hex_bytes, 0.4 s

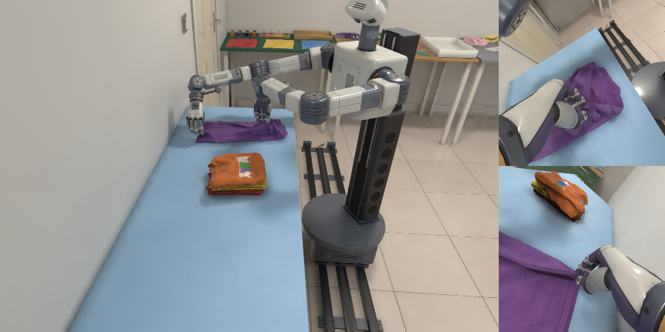R -217 772 1459, 7 99 -10, -3 -10 -99, 0, tips 16 44 122, 21 57 126, 4 55 124, -12 51 121, -27 53 109. L 89 736 1494, 11 97 -20, 7 -21 -98, 0, tips 15 -42 122, 21 -58 125, 4 -55 124, -13 -53 121, -28 -55 109. Base. Camera 816, 0 55 84, 100 -1 0

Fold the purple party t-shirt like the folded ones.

7E675B83B7B68037CEFFF8008008008008008008008008008008008008008008007F16AA8836F88147E8FFF800800800800800800800800800800800800800800800800800800
